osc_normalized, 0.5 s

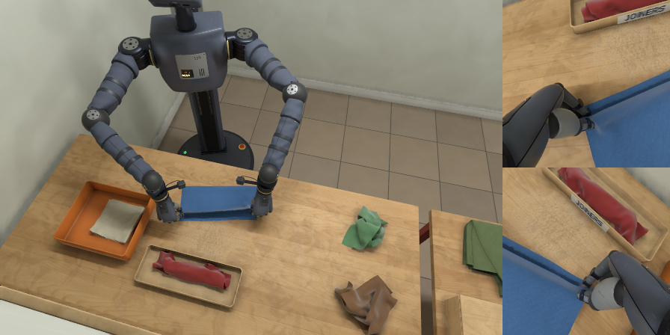R 638 -106 35, -31 26 -91, 94 -4 -33, 0, tips 15 39 125, 17 53 126, 6 45 63, -10 43 56, -22 42 51. L 651 185 34, -33 -24 -91, -94 4 33, 0, tips 15 -44 125, 21 -54 126, 4 -49 126, -13 -47 121, -28 -48 110. Base. Camera 1196 131 1219, -53 5 -85, 11 99 -1

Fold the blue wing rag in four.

[0.014, -0.001, -0.026, 0.000, 0.000, 0.000, 1.00, 0.000, 0.000, 0.000, 0.000, 0.000, 0.000, 0.000, 0.000, 0.000, 0.000, 0.000, 0.000, 0.000, 0.000, 0.000, 0.016, 0.003, -0.025, 0.006, 0.019, -0.007, 1.00, 0.000, 0.000, 0.000, 0.000, 0.000, 0.000, 0.000, 0.000, 0.000, 0.000, 0.000, 0.000, 0.000, 0.000, 0.000, 0.000, 0.000, 0.000]
